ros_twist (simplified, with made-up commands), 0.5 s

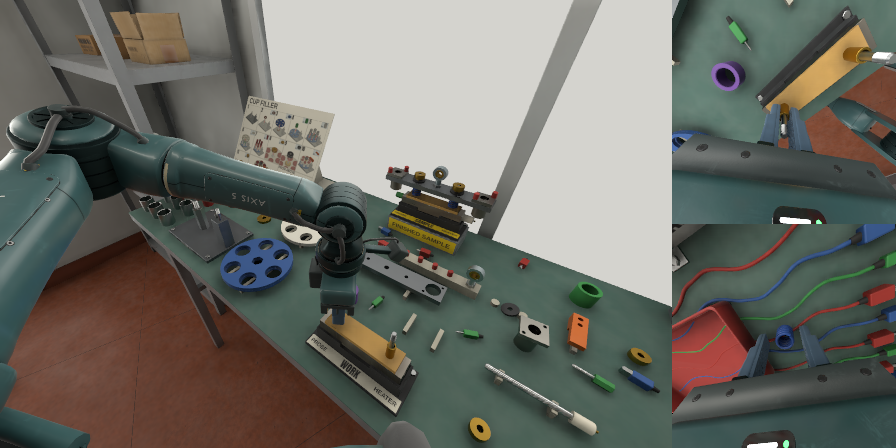R 132 -701 27, 1 0 -100, -60 -80 -1, 44. L 384 74 86, 0 1 -100, -99 -14 0, 13. Base. Camera 114 19 482, 78 17 -60, 22 -98 0

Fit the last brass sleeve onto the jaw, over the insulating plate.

right_twist: {linear: {x: 0.000, y: 0.000, z: -0.001}, angular: {x: 0.00, y: 0.00, z: 0.00}}
right_gripper: {position: 0.005}
left_twist: {linear: {x: 0.000, y: 0.000, z: -0.002}, angular: {x: 0.00, y: 0.00, z: 0.00}}
left_gripper: {position: 0.023}
cmd_vel: {linear: {x: 0.000, y: 0.000}, angular: {z: 0.000}}
